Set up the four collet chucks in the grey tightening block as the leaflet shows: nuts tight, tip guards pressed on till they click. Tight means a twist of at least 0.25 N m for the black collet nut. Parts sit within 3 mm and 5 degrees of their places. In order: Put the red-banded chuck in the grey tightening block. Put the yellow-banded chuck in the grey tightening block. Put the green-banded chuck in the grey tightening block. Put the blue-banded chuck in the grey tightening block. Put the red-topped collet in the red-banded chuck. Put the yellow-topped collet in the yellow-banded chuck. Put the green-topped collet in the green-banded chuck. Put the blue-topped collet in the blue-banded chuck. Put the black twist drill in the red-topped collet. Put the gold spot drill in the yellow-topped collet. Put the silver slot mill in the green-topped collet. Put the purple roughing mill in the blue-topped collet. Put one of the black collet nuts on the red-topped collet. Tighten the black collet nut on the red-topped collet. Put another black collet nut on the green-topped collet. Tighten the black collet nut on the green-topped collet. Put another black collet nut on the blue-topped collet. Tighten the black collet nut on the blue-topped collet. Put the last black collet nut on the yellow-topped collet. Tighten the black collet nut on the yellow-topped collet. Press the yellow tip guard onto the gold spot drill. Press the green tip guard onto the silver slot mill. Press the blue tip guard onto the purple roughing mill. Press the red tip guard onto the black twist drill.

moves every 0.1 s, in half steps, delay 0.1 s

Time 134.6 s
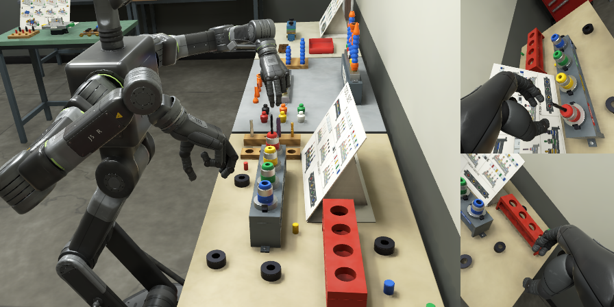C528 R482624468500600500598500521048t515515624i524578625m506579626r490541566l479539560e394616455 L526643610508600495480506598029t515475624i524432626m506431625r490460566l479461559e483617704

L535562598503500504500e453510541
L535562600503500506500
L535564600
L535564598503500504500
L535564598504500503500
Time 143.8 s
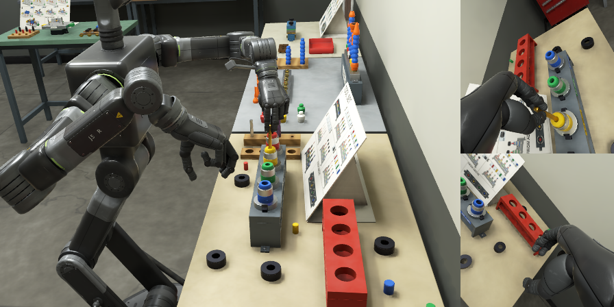C528 R482624468500600500598500521048t515515624i524578625m506579626r490541566l479539560e394615455 L519651576500600496480504598000t515462624i523449626m506446626r490457556l478458551e501617676

L499524510490500499500
L499528508492500501500
L499528504
L500524502
L500518502
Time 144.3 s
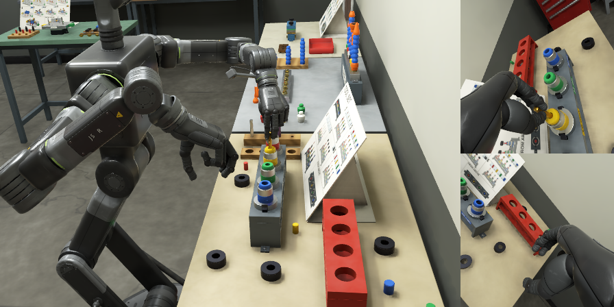C528 R482623468500600500598500521048t515515624i524578625m506579626r490541566l479539560e394615455 L519657576500600492480508598000t515462624i523449626m506446626r490457556l478458551e499623679

hold
L498502502
hold
hold
hold
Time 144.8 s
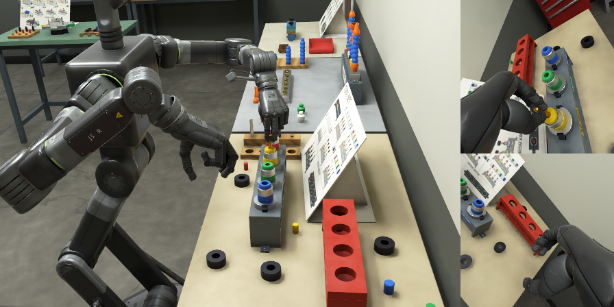C528 R482623468500600500598500521048t515515624i524578625m506579626r490541566l479539560e394615455 L519659576500600492480508598000t515462624i523449626m506446625r490457556l478458551e499623679

Lt500495499i500502499m500502499r500500501l500500501
Lt500502500i500494500m501495499r500500503l500500502
Lt500511501i501486501m501488500r500501505l500501504
Lt500513500i500482501m501486500r500502507l501502506
Lt500511500i500487499
Lt500505500i500494499r500502503l501501503
Lr500500502
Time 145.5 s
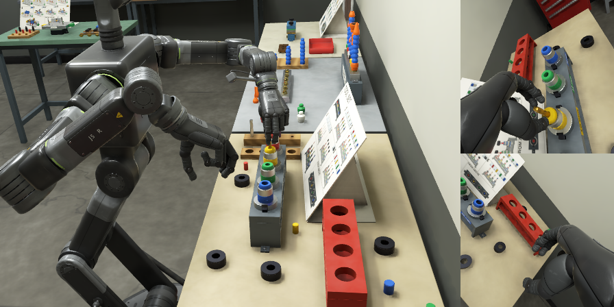C528 R482623468500600500598500521048t515515624i524578625m506579626r490541566l479539560e394615455 L519659576500600492480508598028t515475624i524431625m507431625r490459564l479461558e499623679

Lr500500501l500500501
L500496502r500500501l500500501
hold
L500494502
L498492502
L498478502
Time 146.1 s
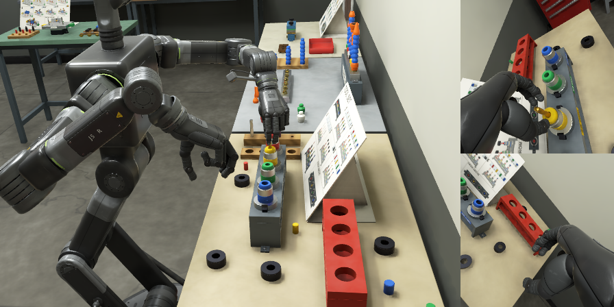C528 R482623468500600500598500521048t515515624i524578625m506579626r490541566l479539560e394615455 L519658576500600492480508598030t515476625i524430625m507431625r490460566l479461560e499623679

L499458504
L498444514500502500500
L497442535502506500500
L492456564504512499500
L488474592504520499500
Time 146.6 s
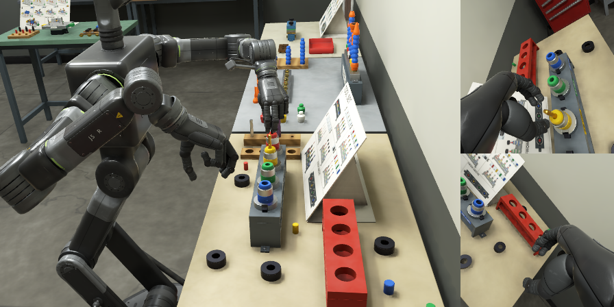C528 R482624468500600500598500521048t515515624i524578625m506579626r490541566l479539560e394615455 L519647582500600493484507598030t515476625i524430625m507431625r490460566l479461560e498618683

L485490613506524499500e452490581
L484494623506526499500
L484498623506528499500
L484504621506528501500
L484512621504528501500
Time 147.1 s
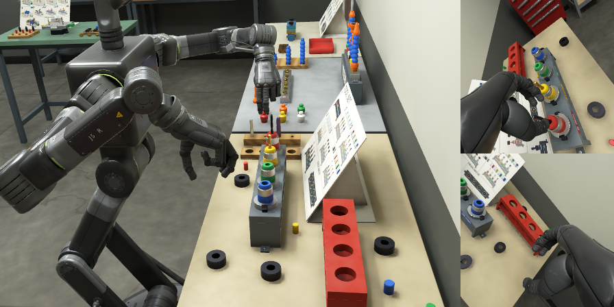C528 R482623468500600500598500521048t515515624i524578625m506579626r490541566l479539560e394616455 L515645608500600497503503600030t515476625i524430625m507431625r490460566l479461560e484617702

L484520621504526501500
L484528621504526499500
L485534619502526500500
L487540617502526500500
L487546615502524502500
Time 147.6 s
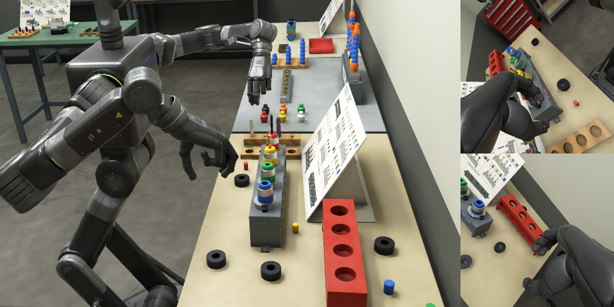C528 R482623468500600500598500521048t515515624i524578625m506579626r490541566l479539560e394616455 L512652637501600499525501597030t515476625i524430625m507431625r490460566l479461560e467618716

L486550611502524502500e447486529
L486552611502524502500e451490525
L489560598500522500500e456496520
L490578580500518500500e471504512
L493582555502512500500
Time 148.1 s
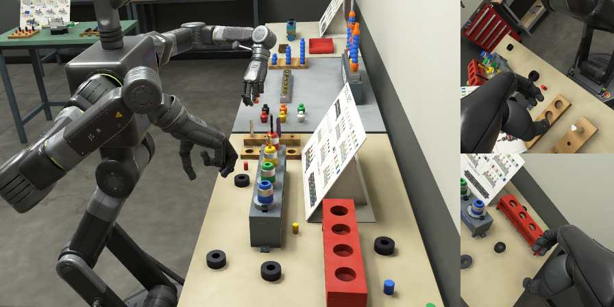C528 R482623468500600500598500521048t515515624i524578625m506579626r490541566l479539560e394616455 L508665663500600499544501590030t515476625i524430625m507431625r490460566l479461560e456616722

L498572529502506500500
L499550510
L502524500
hold
hold
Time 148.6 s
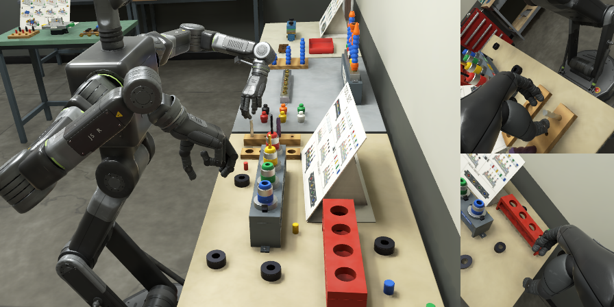C528 R482623469500600500598500521048t515515624i524578625m506579626r490541566l479539560e394616455 L508678669500600500547500588030t515476625i524430625m507431625r490460566l479461560e455618722

hold
hold
hold
L502500500
L502500498
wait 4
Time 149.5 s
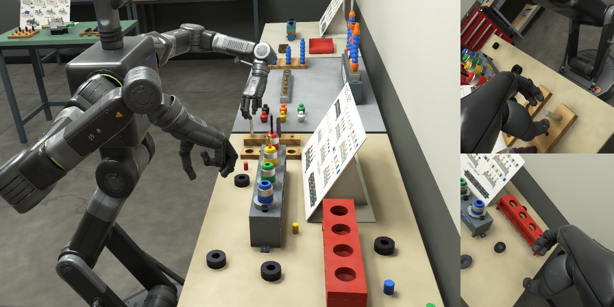C528 R482623469500600500598500521048t515515624i524578625m506579626r490541566l479539560e394616455 L508678668500600500547500588030t515476625i524430625m507431625r490460566l479461560e456618722

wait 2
L502516502t500494500i500505500m499505500
L502532502
L500542500t500495500i500505500m500505500
L500538500t500495500i500505500m500505500
L502524500t500496500i500505500m500505500
Lt500495500i499505500m500505500
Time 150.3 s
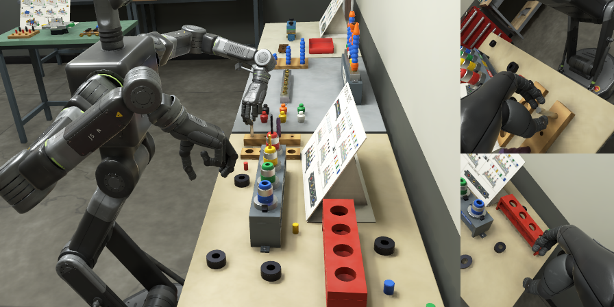C528 R482623469500600500598500521048t515515624i524578625m506579626r490541566l479539560e394616455 L508686669500600500547500588015t515468625i524438625m506438625r490460566l479461560e457621721

Lt500495500i499505500m500505500
Lt500495500i500505500m500505500
Lt500495500i500505500m500505500
Lt500500499i500501500m500503500
Lt500494498i499502499m500501499
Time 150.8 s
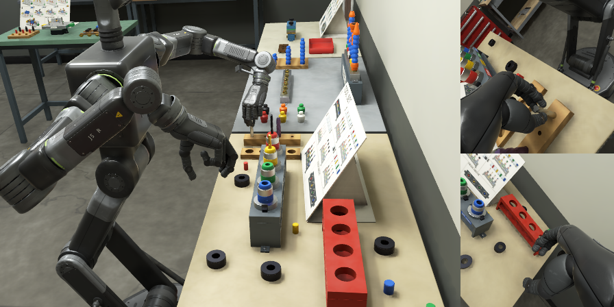C528 R482623468500600500598500521048t515515624i524578625m506579626r490541566l479539560e394616455 L508687668500600500547500588005t515464625i524443626m506444626r490460566l479461560e457621721

Lt501489496i499504498m500503498r500500497l500500498
Lt501487496i499506498m500504498l501500497
Lm500505498r500500497
Lr500500497l501499497
Lr500500497
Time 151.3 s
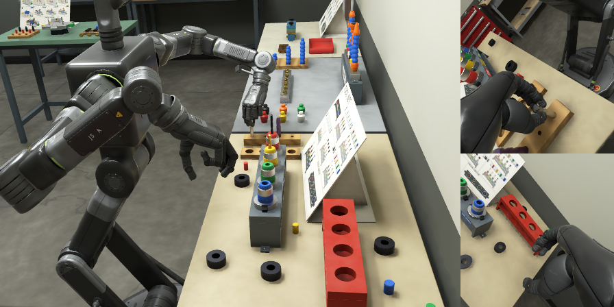C528 R482623468500600500598500521048t515515624i524578625m506579626r490541566l479539560e394616455 L508687668500600500547500588003t515462624i524443626m507445625r490460562l479460556e457621721

Lm499505497r500500497l500500498
L500488500r500500497l500500498
L500468500
L500442498m500504498r500499498l500499498
L499422494
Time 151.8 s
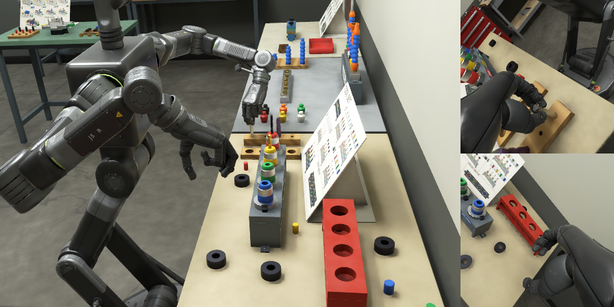C528 R482623469500600500598500521048t515515624i524578625m506579626r490541566l479539560e394616455 L508681668500600500547500588002t515462624i524444626m506445625r490460558l479460553e456619721

L493416475500496500500
L485422448500490500500i498507497r500499499l500499499
L477438420500486502500
L475454400500482502500
L472466393498480500500r499499499l500500499e525498489
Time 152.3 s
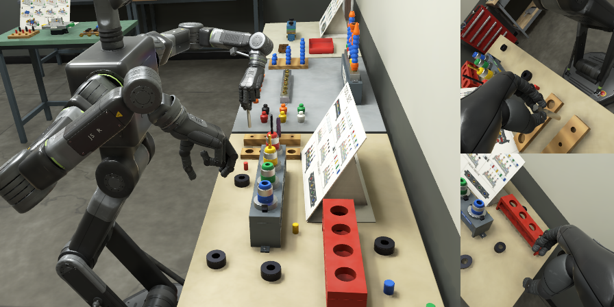C528 R482623469500600500598500521048t515515624i524578625m506579626r490541566l479539560e394616455 L504665657500600500541500591002t515462624i524444625m506445625r490458557l478458552e457617721

L471472389498480500500
L473472389498480500500
L477470386498480500500
L485468387498480500500
L491470384498480500500
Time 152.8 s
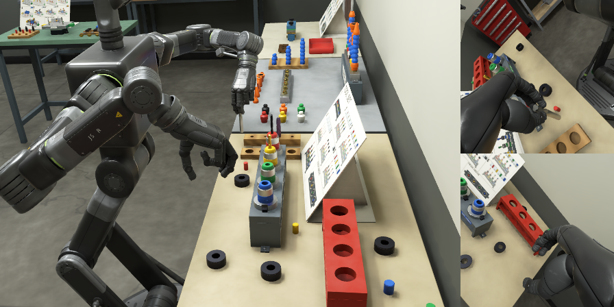C528 R482623468500600500598500521048t515515624i524578625m506579626r490541566l479539560e394616455 L498658629500600500525500597002t515462624i524444625m506445625r490458556l478458551e468619715

L499470385500478500500
L505470386500478500500e586500430
L513470387498480500500e584494420
L522470388498482500500e581486413
L528472391498482500500
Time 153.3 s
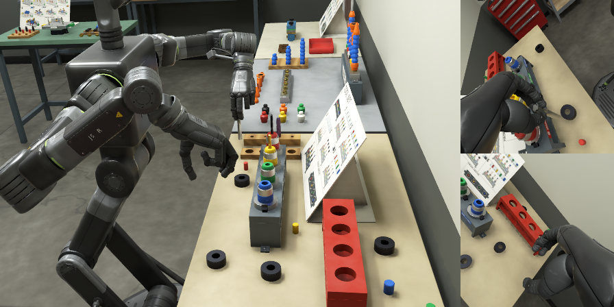C528 R482623468500600500598500521048t515515624i524578625m506579626r490541566l479539560e394616455 L499651601500600500508500600002t515462624i524444625m506445625r490458556l478458551e490619696

L536472392500480498500
L540472394500480498500
L543474396498482500500
L543474397498482500500
L541474400498482498500
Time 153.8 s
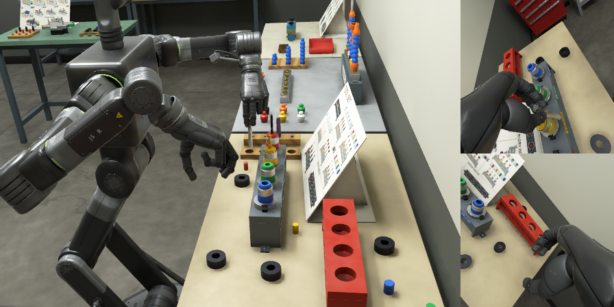C528 R482624468500600500598500521048t515515624i524578625m506579626r490541566l479539560e394616455 L507645573499600500493500600002t515462624i524444625m506445625r490458556l478458551e504615670

L538474408500484498500
L534478421500486498500
L527490442500490498500
L516506466498492500500e504492467
L508514485e502498482
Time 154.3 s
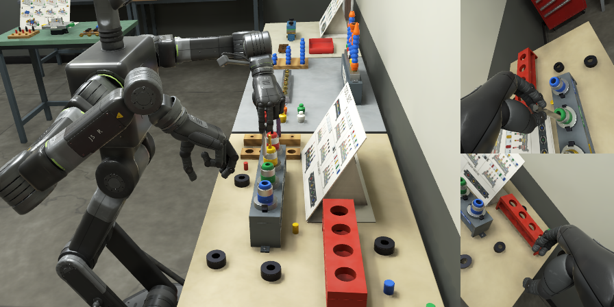C528 R482624468500600500598500521048t515515624i524578625m506579626r490541566l479539560e394616455 L516641552500600501481499598002t515462624i524444625m506445625r490458556l478458551e507610652

L504508497e501500492
Le500506498
hold
L498496502500500498500
hold
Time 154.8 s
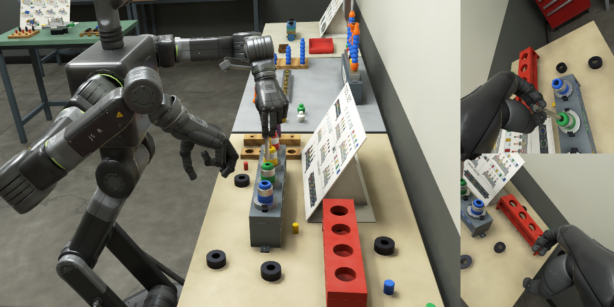C528 R482623468500600500598500521048t515515624i524578625m506579626r490541566l479539560e394615455 L516642551500600500480500598002t515462624i524444625m506445625r490458556l478458551e507611652

hold
hold
hold
L499496504
hold
L499496504
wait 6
L498508502
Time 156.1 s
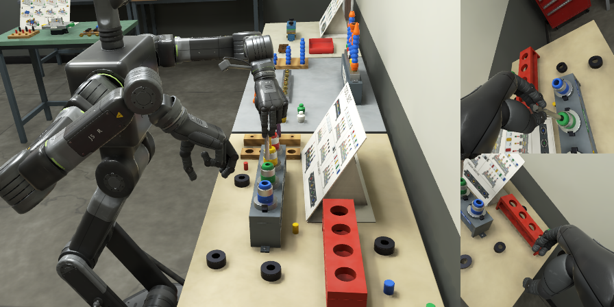C528 R482623468500600500598500521048t515515624i524578625m506579626r490541566l479539560e394615455 L516642551500600500480500598002t515462624i524444625m506445625r490458556l478458551e507611652

L498516502
L498518502
L498512502
L498510502
L498510502
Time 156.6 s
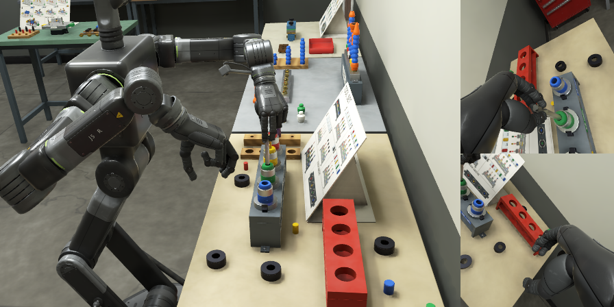C528 R482623468500600500598500521048t515515624i524578625m506579626r490541566l479539560e394615455 L516646551500600500480500598002t515462624i524444625m506445625r490458556l478458551e507613652

hold
hold
hold
L499512504498500500500
L501528506496500501500
L499538506496500501500
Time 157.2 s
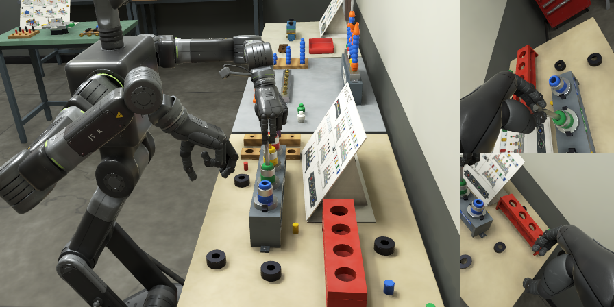C528 R482623468500600500598500521048t515515624i524578625m506579626r490541566l479539560e394615455 L516650552500600499480501598002t515462624i524444625m506445625r490458556l478458551e507616653

L499536504
L498528502498500500500
L500520502
Lt500490497m500503499r500499500
hold
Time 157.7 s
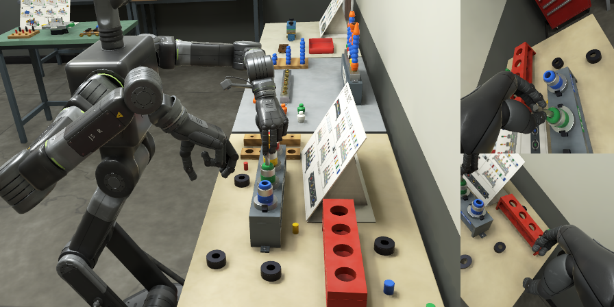C528 R482623468500600500598500521048t515515624i524578625m506579626r490541566l479539560e394615455 L516656552500600498480502598002t515462624i524444625m506445625r490458556l478458551e506620654

hold
Lt500495499i499504499m500502500
Lt501500500i500501500m500500499r500501500
Lt500501500i500499500m500499500
Lt500501500i500498500m500498500
Lt500502499i500498499m500497500
Lt500503500i500497500m500497500
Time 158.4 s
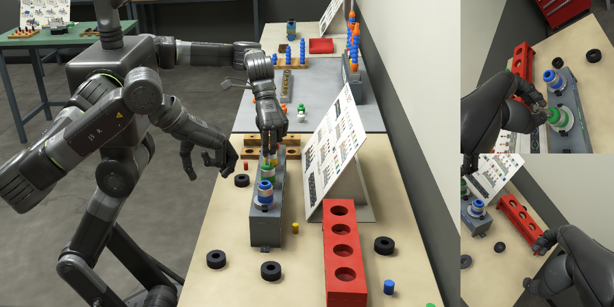C528 R482623468500600500598500521048t515515624i524578625m506579626r490541566l479539560e394615455 L516656552500600498480502598007t515464625i524441625m506443625r490458556l478458551e506620654

L498498502t500508500i500491500m500491500r500500503l500501503
Lt500512500i500488500m500487500r500501504
Lt500510500r500503504l501502506
Lr500501505l501501503
Lr500500504l500500503
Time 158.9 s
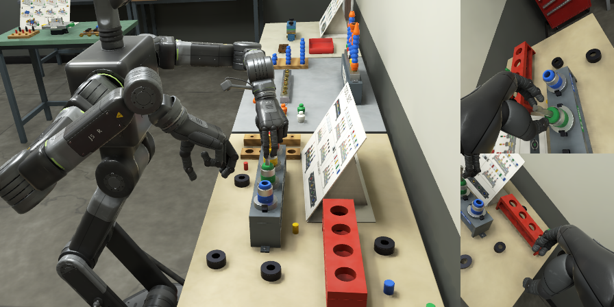C528 R482623468500600500598500521048t515515624i524578625m506579626r490541566l479539560e394615455 L516656552500600498480502598032t515476624i524429625m506430625r490460561l478460556e506620654

Lr500499503l500500502
Lr500500502
L498496502r500500502l501500502
L498494502
L500492502r500500501
